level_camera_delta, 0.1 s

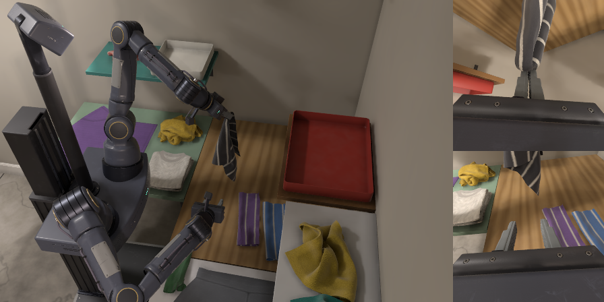R -70 1235 993, 20 45 87, 97 0 -22, 41. L -14 990 1202, 59 74 33, -53 4 85, 3. Base. Camera 2154, -1 70 72, 100 2 0

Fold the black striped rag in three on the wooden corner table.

R500500500 L502500499510499489502 B500500500
